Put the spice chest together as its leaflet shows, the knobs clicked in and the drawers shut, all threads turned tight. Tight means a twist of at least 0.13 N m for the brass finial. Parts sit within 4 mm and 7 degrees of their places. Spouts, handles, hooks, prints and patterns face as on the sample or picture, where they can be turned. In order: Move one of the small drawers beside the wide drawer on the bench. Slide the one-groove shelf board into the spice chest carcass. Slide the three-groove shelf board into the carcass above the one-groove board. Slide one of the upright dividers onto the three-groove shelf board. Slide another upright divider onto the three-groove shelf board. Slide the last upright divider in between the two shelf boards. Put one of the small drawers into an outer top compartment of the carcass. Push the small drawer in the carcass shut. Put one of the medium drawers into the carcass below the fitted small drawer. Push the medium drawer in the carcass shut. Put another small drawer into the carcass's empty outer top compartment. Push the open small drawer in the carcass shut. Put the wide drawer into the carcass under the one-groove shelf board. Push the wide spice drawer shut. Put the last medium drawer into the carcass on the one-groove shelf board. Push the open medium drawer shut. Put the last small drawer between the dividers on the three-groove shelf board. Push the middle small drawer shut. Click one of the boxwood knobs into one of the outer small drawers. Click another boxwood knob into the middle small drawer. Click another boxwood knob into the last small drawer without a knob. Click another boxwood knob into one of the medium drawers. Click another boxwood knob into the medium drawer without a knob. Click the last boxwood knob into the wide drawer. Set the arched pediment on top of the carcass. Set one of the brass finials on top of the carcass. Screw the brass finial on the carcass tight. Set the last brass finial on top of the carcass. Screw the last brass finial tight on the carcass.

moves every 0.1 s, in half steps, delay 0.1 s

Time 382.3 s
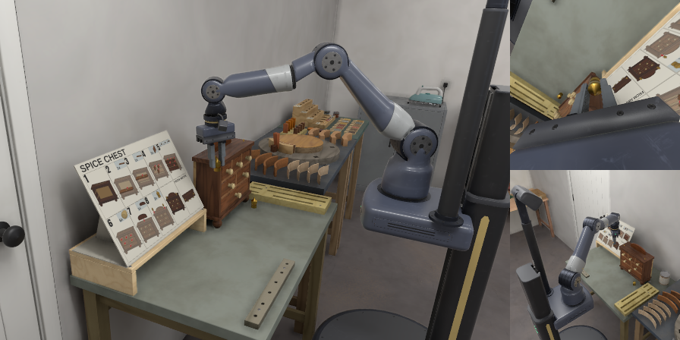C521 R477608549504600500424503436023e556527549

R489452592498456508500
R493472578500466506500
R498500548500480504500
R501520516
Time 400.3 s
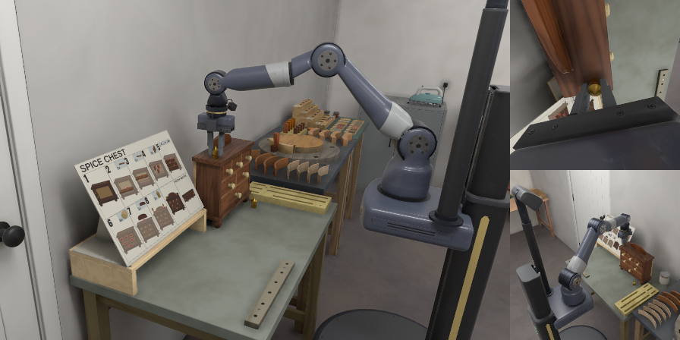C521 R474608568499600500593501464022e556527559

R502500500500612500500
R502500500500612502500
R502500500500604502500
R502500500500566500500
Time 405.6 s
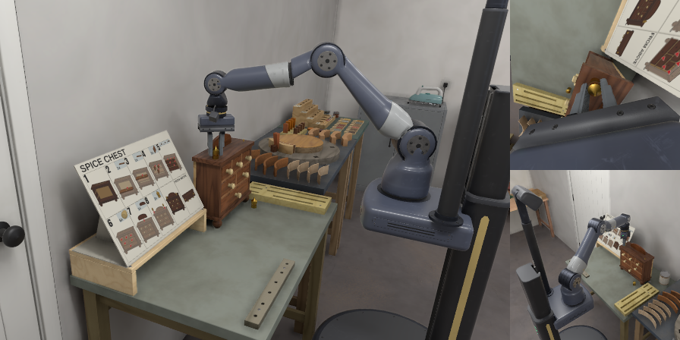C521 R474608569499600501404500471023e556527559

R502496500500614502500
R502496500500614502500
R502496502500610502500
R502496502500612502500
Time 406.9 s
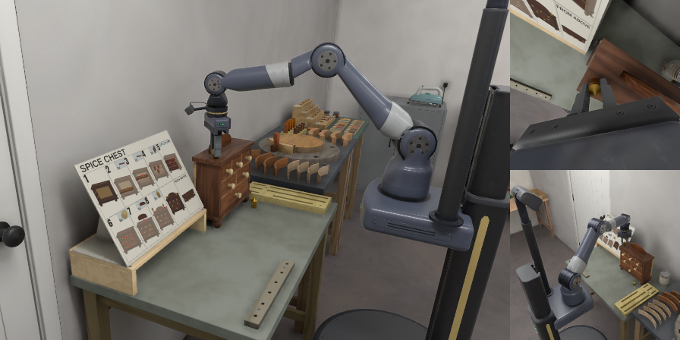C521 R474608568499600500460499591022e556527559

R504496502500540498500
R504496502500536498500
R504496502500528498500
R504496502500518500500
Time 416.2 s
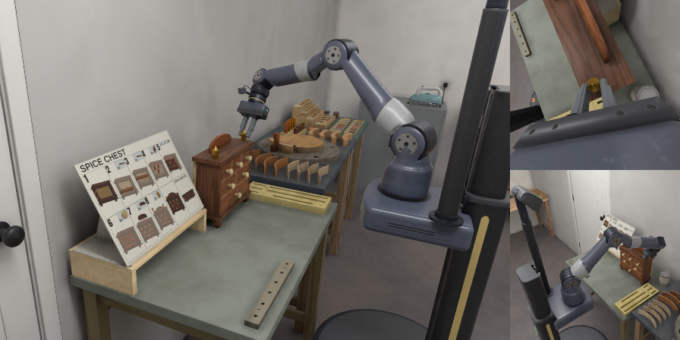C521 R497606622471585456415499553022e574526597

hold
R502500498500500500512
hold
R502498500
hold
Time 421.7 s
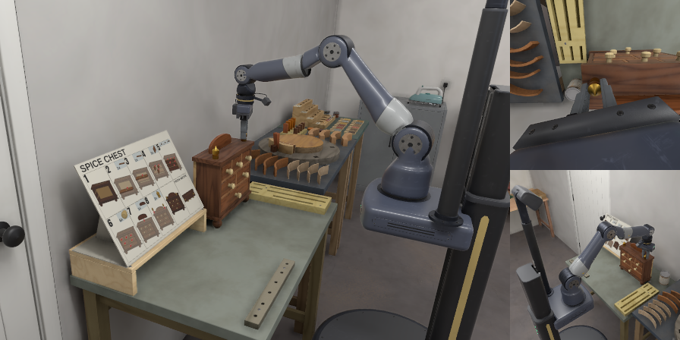C521 R496608622500600501480501402025e568522583

hold
hold
hold
hold
R502498500500454500500
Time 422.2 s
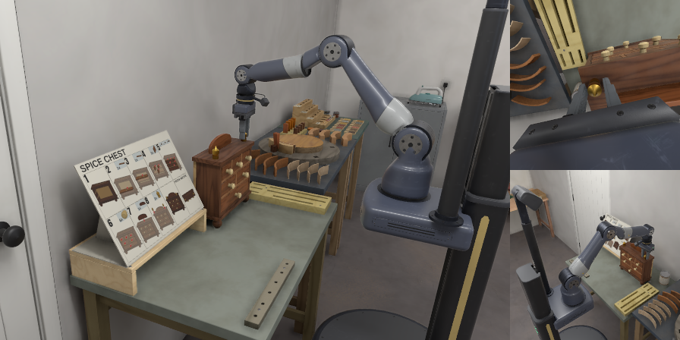C521 R497607622500600501470501405031e568522583

R502498500500406500500
R502498500500388500500
R502498500500388500500
R502498500500388500500
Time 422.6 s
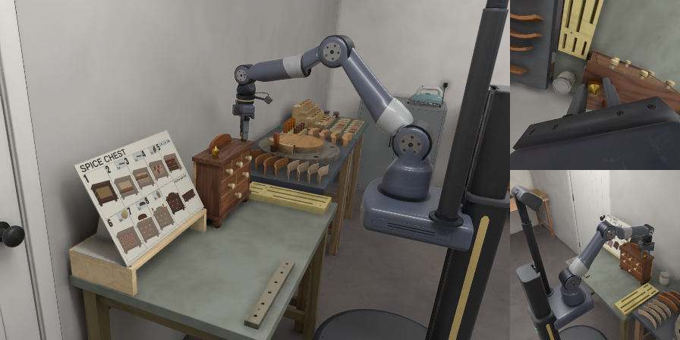C521 R497607622500600501535501406031e568522583

R504498500500390500500
R504498500500388500500
R502498500500390500500
R502500500500386500500
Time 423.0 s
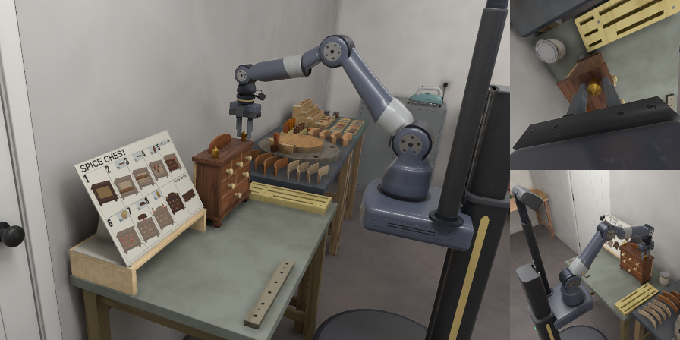C521 R497607622499600501588501453031e568522583

R502500500500388500500
R502498500500390500500
R502498500500390500500
R502498500500386500500
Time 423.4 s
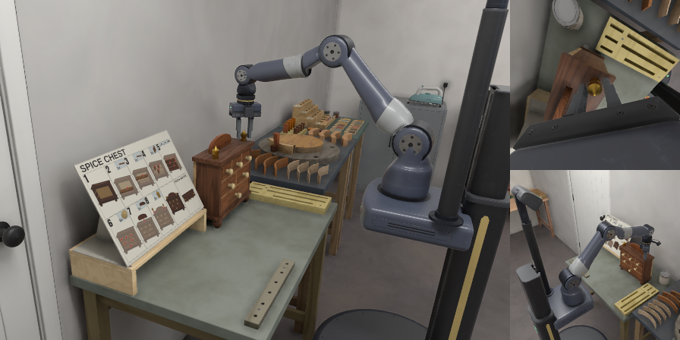C521 R497608622499600501590500544031e568522583

R502498500500386500500
R502498500500386500500
R504498500500390500500
R504498500500390500500
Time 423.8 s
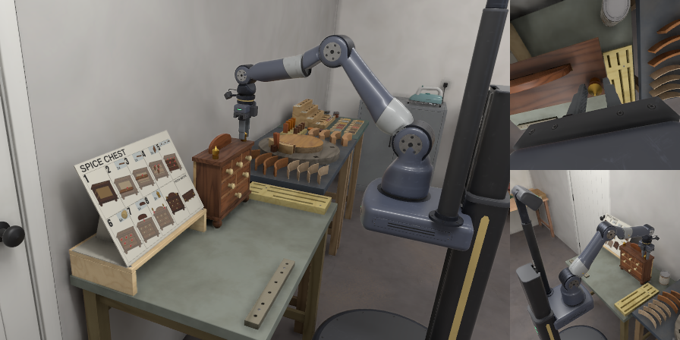C521 R496608622499600501535500594031e568522583

R502498500500388500500
R502498500500388500500
R502498500502386500500
R502498500502388500500
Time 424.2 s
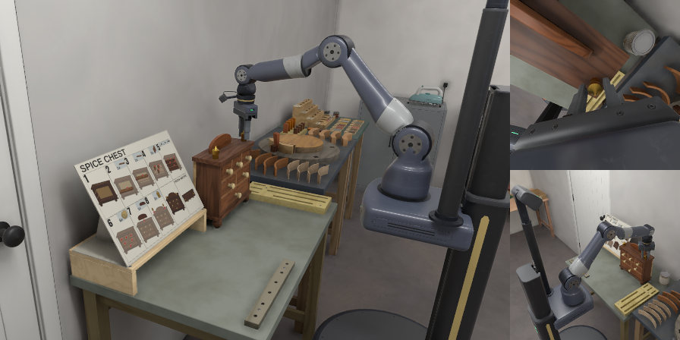C521 R497608622499600500446499584031e568522583

R502498498500388500500
R502498498500390500500
R502498500500386500500
R502498500500388500500
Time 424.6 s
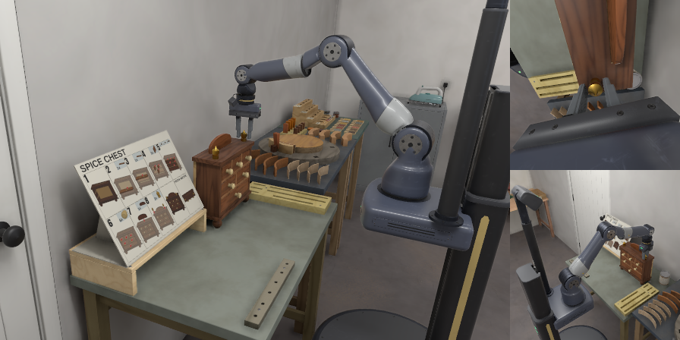C521 R497607622499600501401499515031e568522583

R502498500500388500483
R502498500500388500500
R502498500500394500500
R502500498500436500500
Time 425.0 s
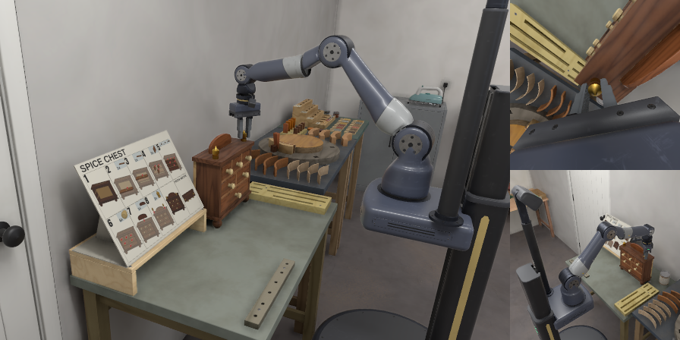C521 R496607622500600500423500436023e568522583

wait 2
R502500498500500500500
hold
R502500500500508500500
R502500500500546500500
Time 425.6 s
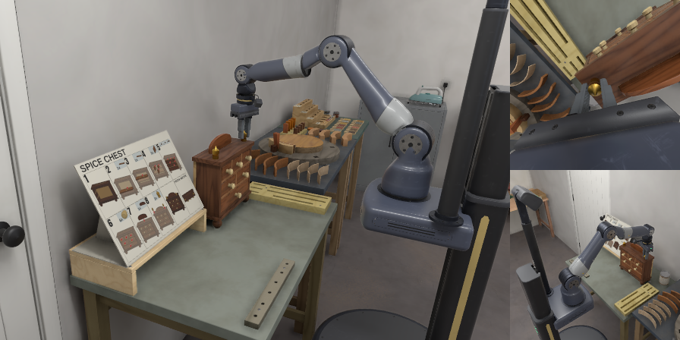C521 R496607622500600501436500423023e568522583

R502500500500588500500
R502500500500608500500
R502500500500612500500
R502500500500612500500
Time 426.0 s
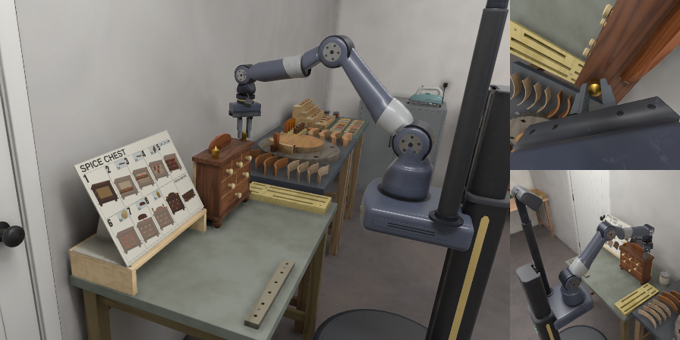C521 R496607622500600500405500468023e568522583

R502500500500610500500
R502500500500614500500
R504500500500612500500
R504500500500610500500
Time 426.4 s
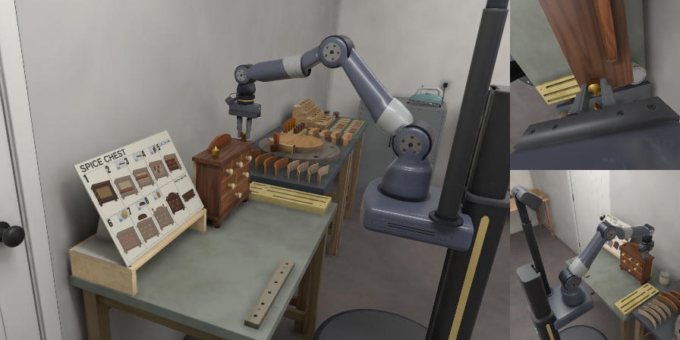C521 R496607622499600500413499550023e568522583

R504500500500610500500
R504500500500612500500
R504500500500612500500
R504500500500612500500
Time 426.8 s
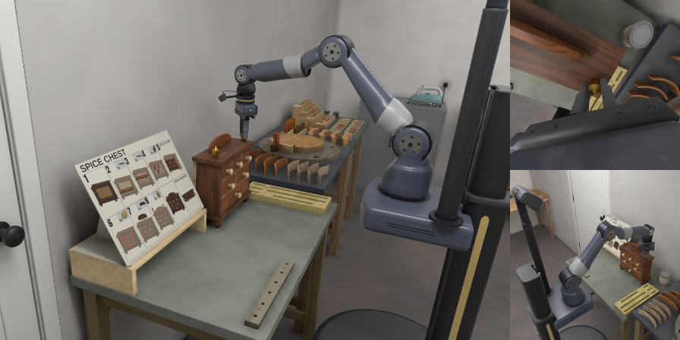C521 R496607622499600500468499595023e568522583

R504500500500612500500
R504500498500612500500
R504500498500610500500
R504500498500614500500
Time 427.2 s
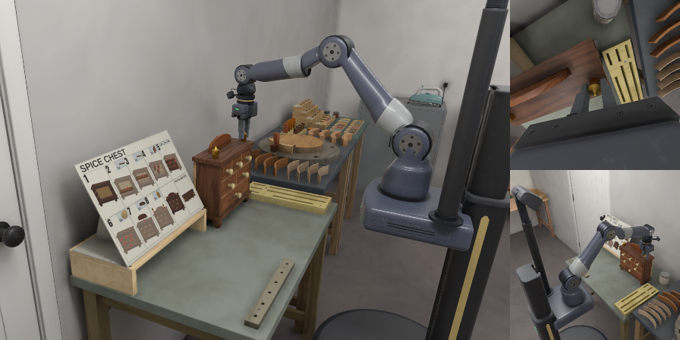C521 R496608622499600501558500581023e568522583

R504500498500612500500
R504500498500612500500
R504500498500610500500
R504500498500612500500
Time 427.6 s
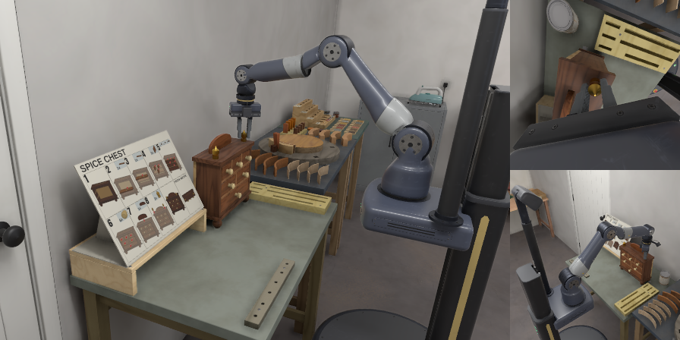C521 R496608622499600501599501511023e568522583

R504500498500612500500
R504500498500610500500
R504500498500612500500
R504500498500610500500
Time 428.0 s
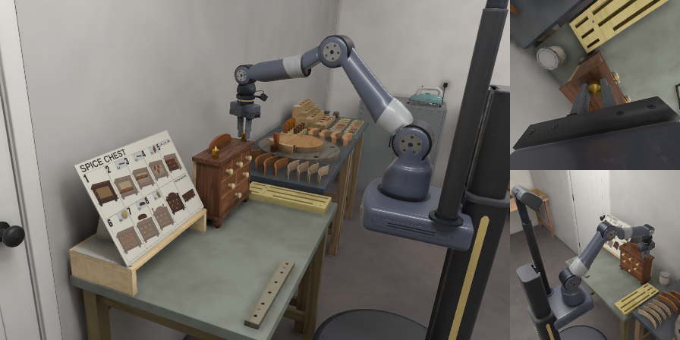C521 R496608622499600501573501432023e568522583

R502500498500610500510
R502500498500612500509
R502498498500604502500
R502498500500564502500
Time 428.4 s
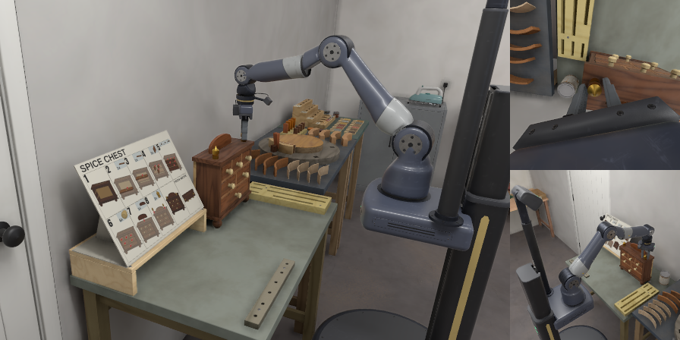C521 R497608622500600500509501400031e568522583

R502498500500522500500
hold
R502498500
hold
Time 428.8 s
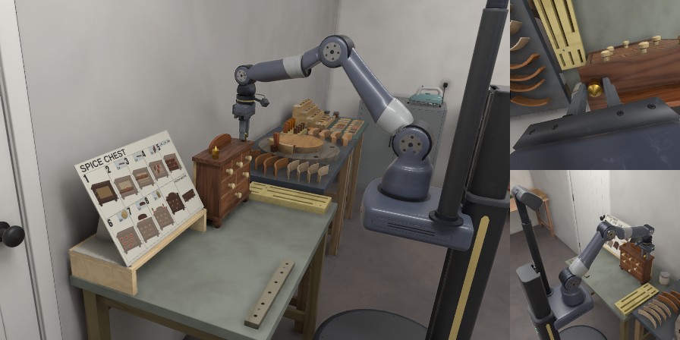C521 R497608622499600501470500405032e568522583

hold
R502498500500452500500
R502498500500406500500
R502498500500392500500
R504498500500390500500
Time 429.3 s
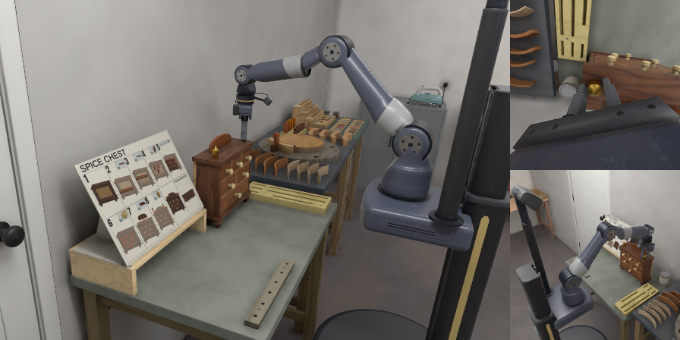C521 R496608622499600500514501401032e568522583

R504498500500388500500
R502498500500386502500
R502498500500388502500
R502498500500390500500
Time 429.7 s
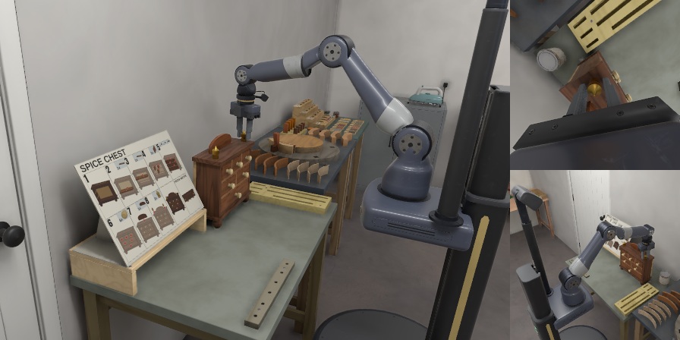C521 R497608622499600500584501446032e568522583

R502498500500390500500
R502500500500390500500
R504498500500388500500
R502498500500388500500
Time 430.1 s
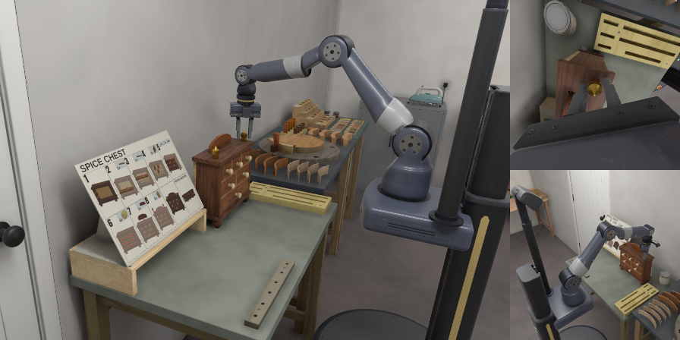C521 R497608622499600500597501526032e568522583

R502498500500388500500
R502498500502388500500
R502498500502388500500
R502498498500388500500
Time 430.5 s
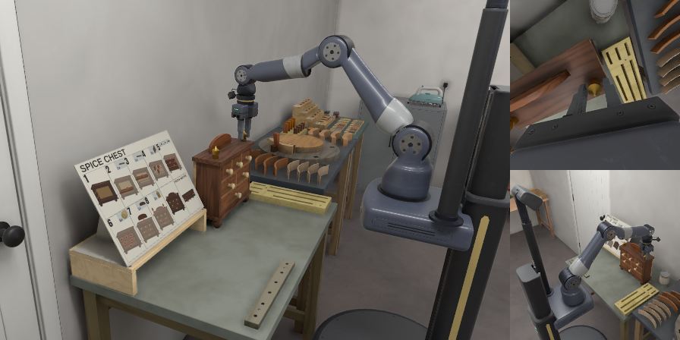C521 R497608622499600501545500589032e568522583

R502498500500388500500
R502498500500390500500
R502498500500388500500
R502500500500390500500
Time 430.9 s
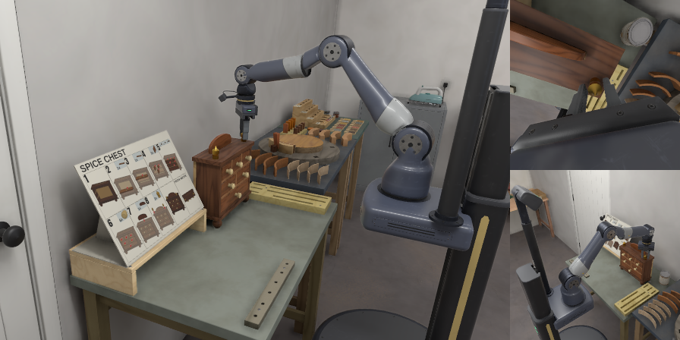C521 R496608622499600501473499596032e568522583

R502498500500388500500
R502498500500388500500
R504498498500390500500
R504498498500388500500
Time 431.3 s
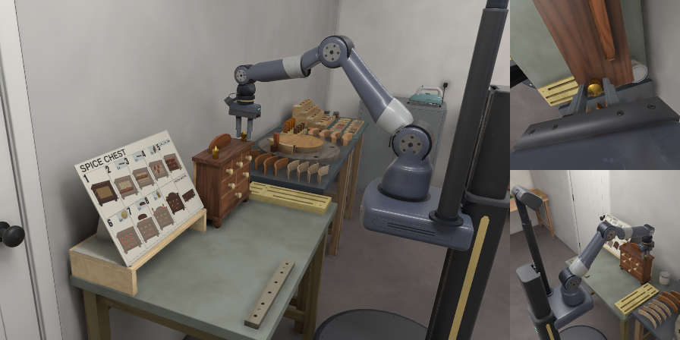C521 R496608622499600500410499544032e568522583

R502498500500390500500
R502498500500388500483
R502498500500390502500
R502498500500398502500
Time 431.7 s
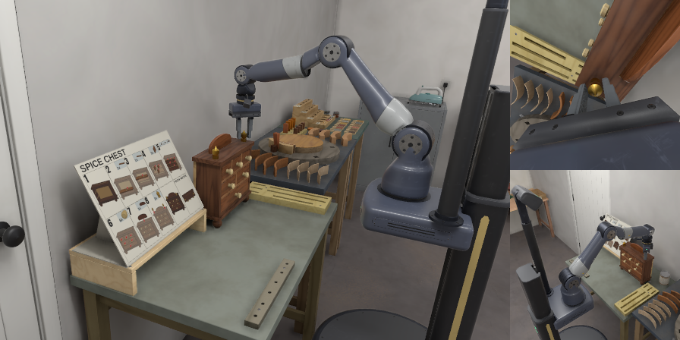C521 R496608622500600500412500453025e567523583

R502498500500434500500
R502498500500476500500
hold
R502498500500500500490
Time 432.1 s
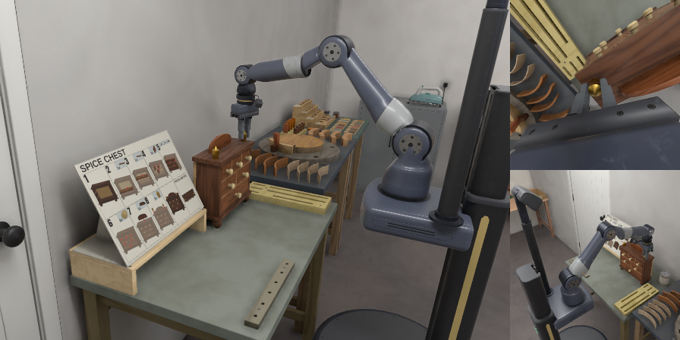C521 R497608622500600500437500422022e568522583

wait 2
R502498500500548500500
R502498500500594500500
R502498500500608500500
R502498500500610500500
